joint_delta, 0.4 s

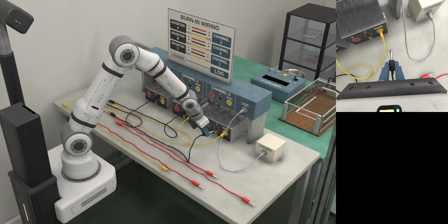R joints 26 27 113 17 15 -25, 583 -242 122, 41 -13 -90, -29 -96 0, 14. Torso joints 478. Camera -623 -1156 1173, 61 59 -53, 69 -73 -1

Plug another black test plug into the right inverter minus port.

R454567427624531293486
